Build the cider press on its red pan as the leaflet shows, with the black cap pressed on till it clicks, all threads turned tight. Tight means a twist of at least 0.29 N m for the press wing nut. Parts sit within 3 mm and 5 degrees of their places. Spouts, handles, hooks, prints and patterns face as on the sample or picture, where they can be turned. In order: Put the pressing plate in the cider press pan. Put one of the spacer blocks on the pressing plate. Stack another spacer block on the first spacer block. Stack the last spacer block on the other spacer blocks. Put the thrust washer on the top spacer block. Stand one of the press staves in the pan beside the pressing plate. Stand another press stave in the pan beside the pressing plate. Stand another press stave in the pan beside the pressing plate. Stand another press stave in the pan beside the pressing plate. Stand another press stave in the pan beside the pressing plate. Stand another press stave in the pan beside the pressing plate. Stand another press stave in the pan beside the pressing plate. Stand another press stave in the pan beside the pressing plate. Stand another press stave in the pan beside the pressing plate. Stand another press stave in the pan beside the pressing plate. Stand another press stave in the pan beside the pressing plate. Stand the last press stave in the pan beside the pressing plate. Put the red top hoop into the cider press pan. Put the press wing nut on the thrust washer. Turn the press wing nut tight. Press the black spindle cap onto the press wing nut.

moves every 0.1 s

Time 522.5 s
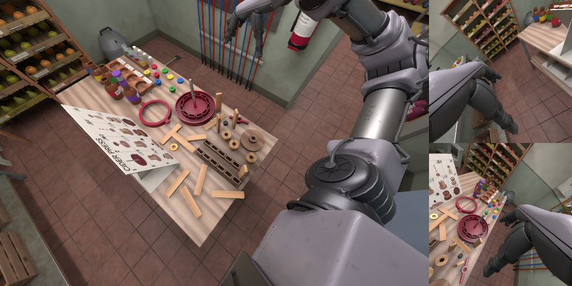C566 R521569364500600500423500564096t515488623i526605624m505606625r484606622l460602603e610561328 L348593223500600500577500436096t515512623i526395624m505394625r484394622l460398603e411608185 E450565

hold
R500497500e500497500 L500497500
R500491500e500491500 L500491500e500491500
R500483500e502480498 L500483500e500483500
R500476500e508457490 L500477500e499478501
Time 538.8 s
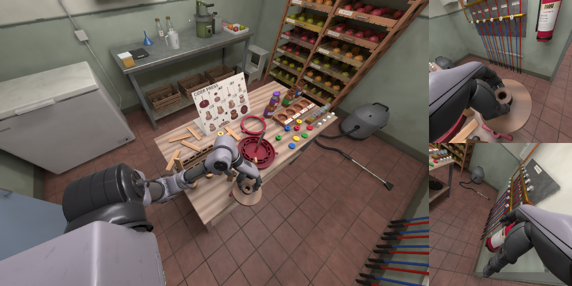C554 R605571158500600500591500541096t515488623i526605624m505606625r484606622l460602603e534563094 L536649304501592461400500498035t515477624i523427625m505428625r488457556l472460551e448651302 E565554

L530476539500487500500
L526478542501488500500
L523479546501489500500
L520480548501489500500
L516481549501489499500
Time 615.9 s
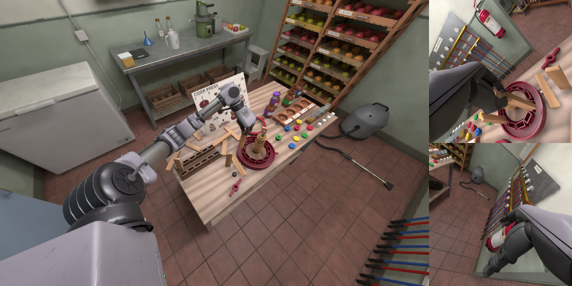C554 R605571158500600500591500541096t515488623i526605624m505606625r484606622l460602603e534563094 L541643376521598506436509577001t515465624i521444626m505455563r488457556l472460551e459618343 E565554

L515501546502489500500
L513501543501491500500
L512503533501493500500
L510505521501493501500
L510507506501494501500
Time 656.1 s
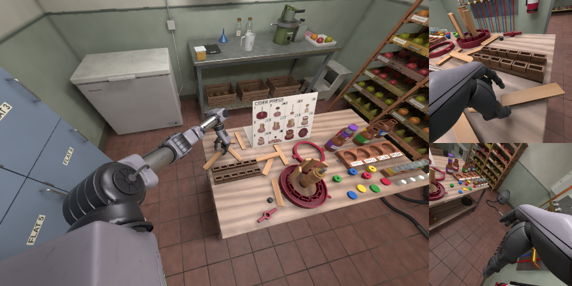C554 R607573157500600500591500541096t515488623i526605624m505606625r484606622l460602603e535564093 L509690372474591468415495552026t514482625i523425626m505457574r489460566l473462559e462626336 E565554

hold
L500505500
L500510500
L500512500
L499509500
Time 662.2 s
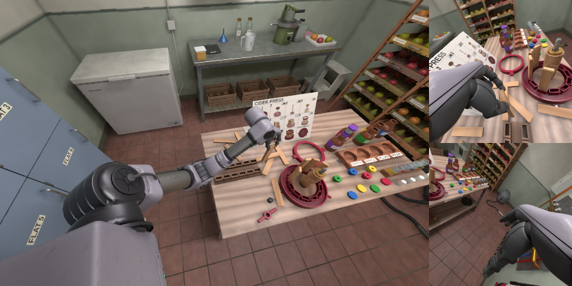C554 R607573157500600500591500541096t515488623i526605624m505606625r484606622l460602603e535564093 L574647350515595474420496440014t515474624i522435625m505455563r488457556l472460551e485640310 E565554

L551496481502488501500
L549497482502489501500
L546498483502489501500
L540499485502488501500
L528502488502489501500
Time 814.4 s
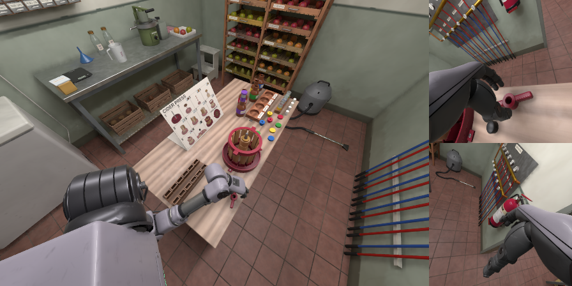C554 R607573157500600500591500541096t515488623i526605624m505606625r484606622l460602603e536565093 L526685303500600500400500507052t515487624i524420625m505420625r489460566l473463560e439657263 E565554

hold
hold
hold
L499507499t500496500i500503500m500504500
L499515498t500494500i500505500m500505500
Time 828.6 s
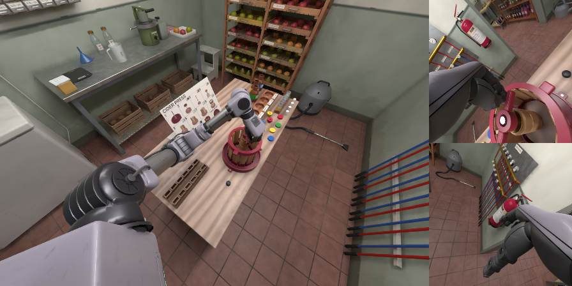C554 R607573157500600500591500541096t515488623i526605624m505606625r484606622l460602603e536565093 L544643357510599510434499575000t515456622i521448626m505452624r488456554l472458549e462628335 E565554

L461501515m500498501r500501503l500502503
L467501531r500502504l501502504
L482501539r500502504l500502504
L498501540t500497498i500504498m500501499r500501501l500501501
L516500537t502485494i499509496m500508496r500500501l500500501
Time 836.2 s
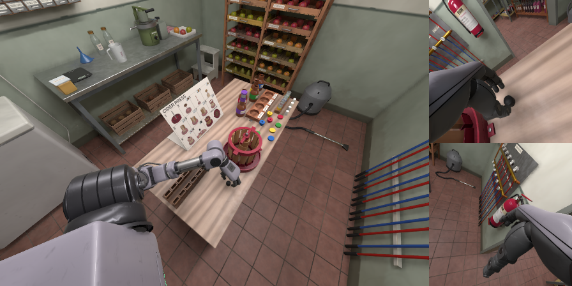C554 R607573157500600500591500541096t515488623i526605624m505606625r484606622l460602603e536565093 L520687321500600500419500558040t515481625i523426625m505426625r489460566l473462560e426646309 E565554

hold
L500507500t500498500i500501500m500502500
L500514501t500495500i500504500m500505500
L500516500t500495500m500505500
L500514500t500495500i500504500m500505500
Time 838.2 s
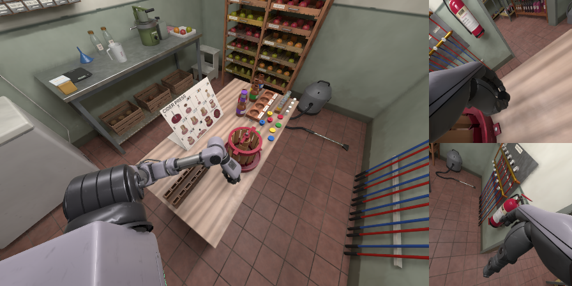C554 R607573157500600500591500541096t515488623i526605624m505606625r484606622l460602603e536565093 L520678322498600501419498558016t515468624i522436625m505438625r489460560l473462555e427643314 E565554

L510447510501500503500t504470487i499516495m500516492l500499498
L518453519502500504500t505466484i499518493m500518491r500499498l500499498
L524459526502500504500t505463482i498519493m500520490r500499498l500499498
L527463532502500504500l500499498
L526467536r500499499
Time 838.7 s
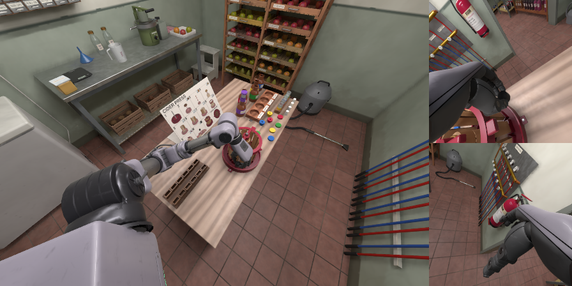C554 R607573157500600500591500541096t515488623i526605624m505606625r484606622l460602603e536565093 L530653334491600505419490558016t515467624i522436625m505438625r488458556l472460552e446637327 E565554

L523468538
L520467541
L515468542499500498500
L513469544498500496500
L508477546498500495500
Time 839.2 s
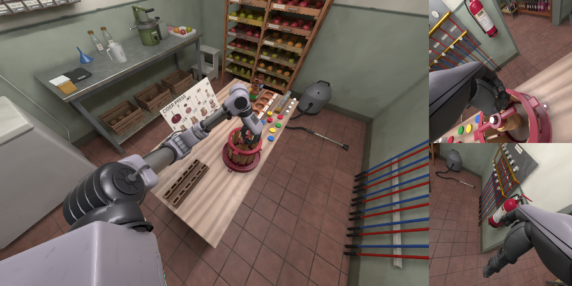C554 R607573157500600500591500541096t515488623i526605624m505606625r484606622l460602603e536565093 L540636356493600503419493558015t515467624i522436625m505438625r488457556l472460551e464625337 E565554

L507487543498500494500
L503502526498500496500
L501513510499500497500
L500512501
L500505500
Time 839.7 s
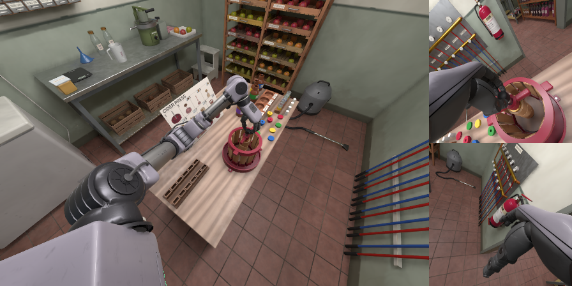C554 R607573157500600500591500541096t515488623i526605624m505606625r484606622l460602603e536565093 L542636368500600499419500558015t515467624i522436625m505438625r488457556l472460551e465620340 E565554

hold
hold
hold
hold
L499504501
L499507501
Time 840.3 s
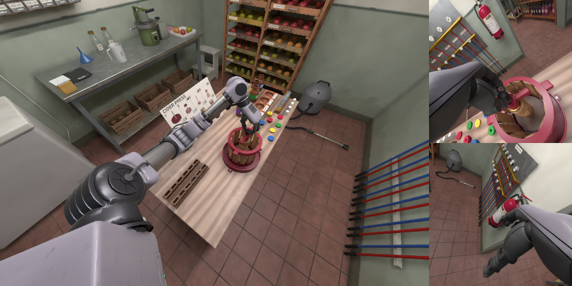C554 R607573157500600500591500541096t515488623i526605624m505606625r484606622l460602603e536565093 L542637368500600500419500558015t515467624i522436625m505438625r488457556l472460551e465621340 E565554

L499509501
L500509501
L500508500
L500507500
L500507500
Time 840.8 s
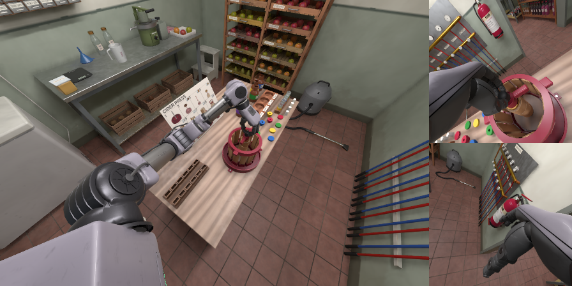C554 R607573157500600500591500541096t515488623i526605624m505606625r484606622l460602603e536565093 L542641368501600500419501558016t515467624i522436625m505438625r488457556l472460551e464622339 E565554

L500509500t506464482i498520492
hold
L499508499500499501500t505463481i498519493
hold
hold
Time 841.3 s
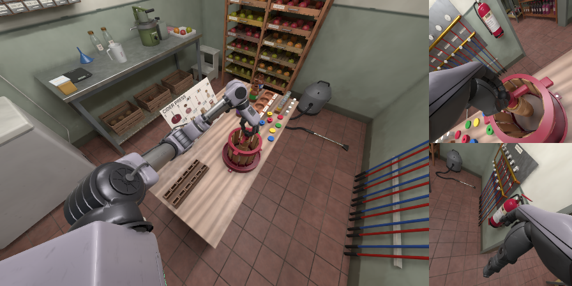C554 R607573157500600500591500541096t515488623i526605624m505606625r484606622l460602603e536565093 L542641368501600500418500558015t516468624i522436625m505438625r488457556l472460551e464622339 E565554

L499510500
L499511500
L499512499
L498513499
hold
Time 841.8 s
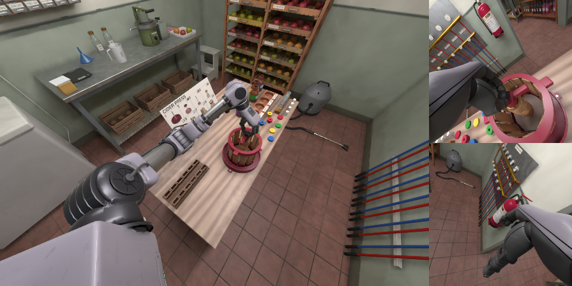C554 R607573157500600500591500541096t515488623i526605624m505606625r484606622l460602603e536565093 L542641368501600500418501558015t516467624i522436625m505438625r488457556l472460551e463622339 E565554

hold
L499509499
L499505499
L499501499
L499498499
hold
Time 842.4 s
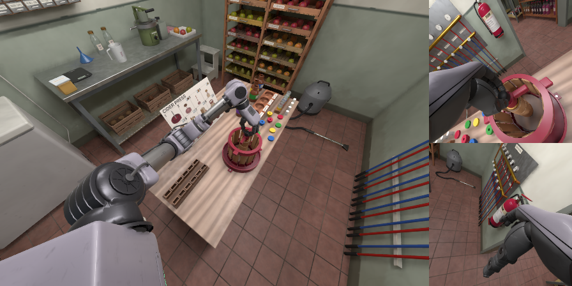C554 R607573157500600500591500541096t515488623i526605624m505606625r484606622l460602603e536565093 L541640368500600500418500558015t516467624i522436625m505438625r488457556l472460551e464622339 E565554

hold
Re496494499 L500500500500500500500
hold
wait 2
Lt503468486i499516495m500517492
Lt501486495i499507498m500507497
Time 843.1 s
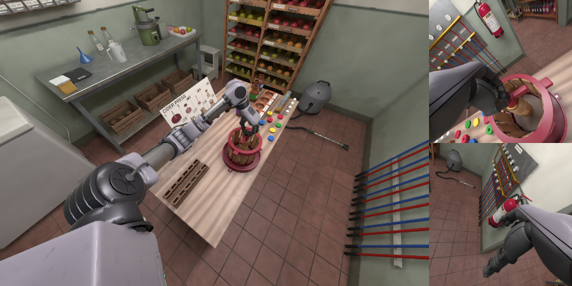C554 R607573157500600500591500541096t515488623i526605624m505606625r484606622l460602603e535563092 L541640368501600500418501558016t516467624i522436625m505438625r488457556l472460551e464622339 E565554

Lt500501500i500500499m500499500
Li500499500
Lm500499500
Lt500500499i500499500
Lt500501500i500498500m500498500
Lt500507500i501494500m500494500r500501502l500501502
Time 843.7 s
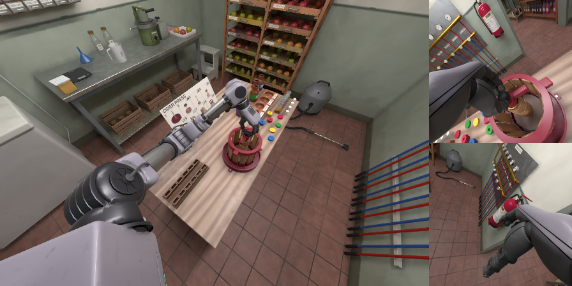C554 R607573157500600500591500541096t515488623i526605624m505606625r484606622l460602603e535563092 L541640368500600500418500558022t516471624i522432625m505435626r488457556l472460551e464622339 E565554

Lt500510500i501491500m500489499r500501505l500501504
Lt500511500i501489500m500489499r500503506l500501504
Lt499511500i501489500m500490500r500502506l500501505
Lt499510500i501491500m500492500r500501505l500501504
Li500495500l500501503
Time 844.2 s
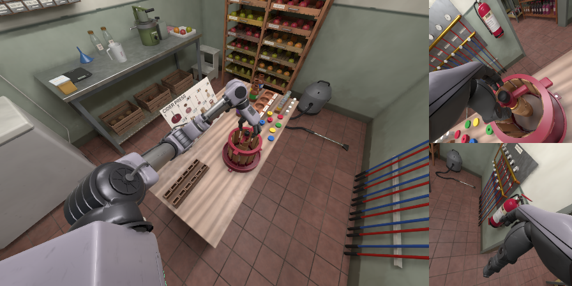C554 R607573157500600500591500541096t515488623i526605624m505606625r484606622l460602603e535563092 L541640368500600500418500558054t515487624i524417625m505419625r489460565l473462558e464622339 E565554

Li500499500m500497500l500500502
Li500501500r500500501l500500501
Li500502500
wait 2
L500499500
L500491500
L499481500
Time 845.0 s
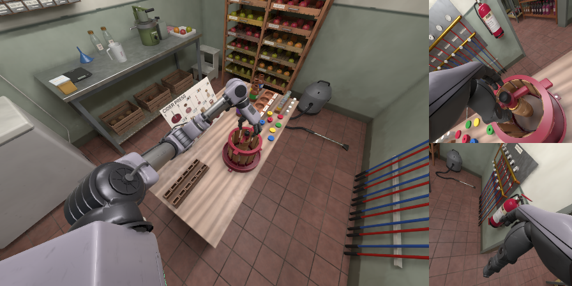C554 R607573157500600500591500541096t515488623i526605624m505606625r484606622l460602603e535562092 L541638368500600500418500558056t514489624i524418625m505418625r489460566l473462559e464621340 E565554

L498468497
L497459492
L495456486
L493458479
L491462477
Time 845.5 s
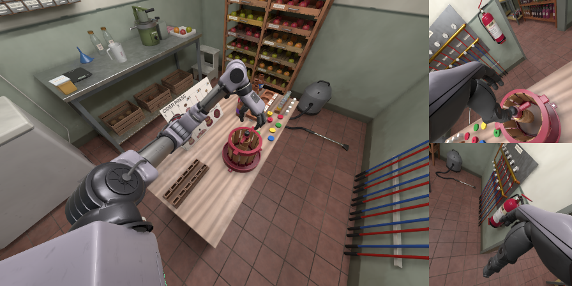C554 R607573157500600500591500541096t515488623i526605624m505606625r484606622l460602603e534562092 L539616361500600501418500558056t514489624i524418625m505418625r489460566l473462559e463615344 E565554

L491464478
L493471483
L496481489
L498491494
hold
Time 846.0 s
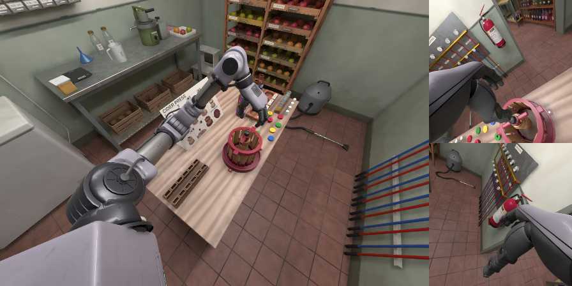C554 R607573157500600500591500541096t515488623i526605624m505606625r484606622l460602603e534562092 L536605354500600500418500558056t515489624i524418625m505418625r489460566l473462559e461610347 E565554

hold
hold
hold
hold
hold
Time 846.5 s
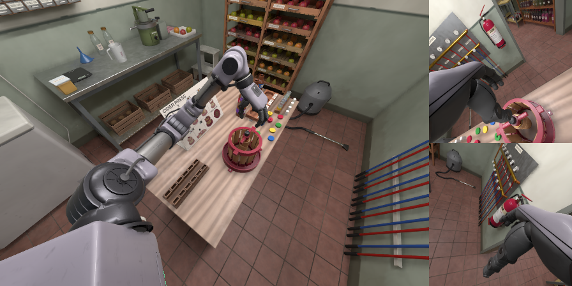C554 R607573157500600500591500541096t515488623i526605624m505606625r484606622l460602603e534562092 L536605354500600500418500558056t515489624i524418625m505418625r489460566l473462559e461610347 E565554

hold
hold
hold
hold
hold
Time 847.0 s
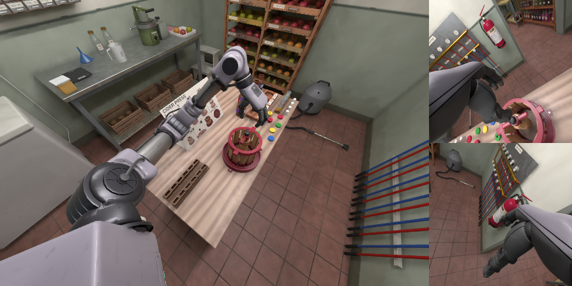C554 R607573157500600500591500541096t515488623i526605624m505606625r484606622l460602603e534562092 L536605354500600500418500558056t515489624i524418625m505418625r489460566l473462559e461610347 E565554

done
